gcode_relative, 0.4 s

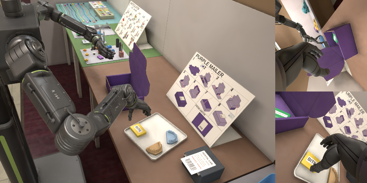R 472 -245 94, 0 1 -100, 97 24 0, 71, tips 12 -3 104, 18 80 105, 3 81 106, -11 81 102, -24 81 89. L 496 216 170, 81 -48 -35, 51 86 0, 44, tips 13 -11 105, 18 -67 105, 3 -68 106, -11 -69 102, -23 -69 92. Base. Camera 134 -950 807, 34 73 -59, 92 -38 6

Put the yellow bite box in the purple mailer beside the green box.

T1 G91 G1 X-0.1 Y-2.9 Z-3.0 A-0.2 B-0.2 C-0.9 S70.7
T2 G91 G1 X0.0 Y0.0 Z0.0 A0.0 B0.0 C0.0 S43.9
